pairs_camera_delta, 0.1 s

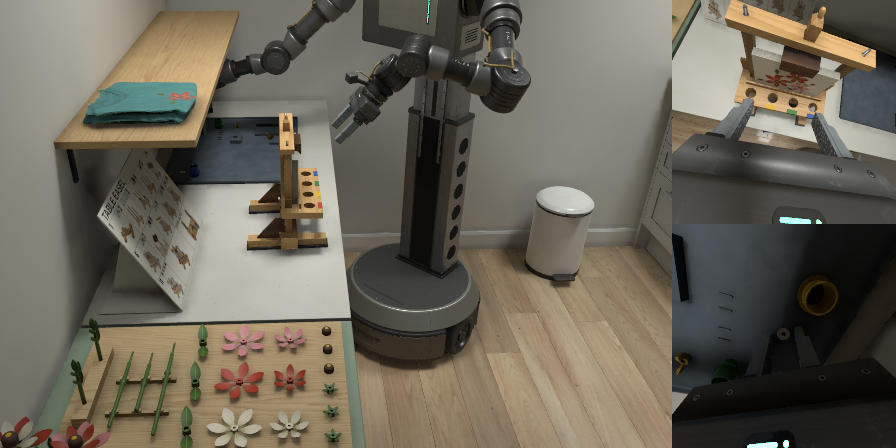R -510 -341 2409, -1 86 51, -84 27 -47, 30. L 7 -245 1704, -68 65 35, -9 -54 83, 82. Base. Camera 1734, 1 -86 -51

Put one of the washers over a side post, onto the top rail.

R: position x=+0 y=+1 z=+1 | L: position x=+0 y=+0 z=+0 | base forward=+0 left=+0 turn_left=+0.0
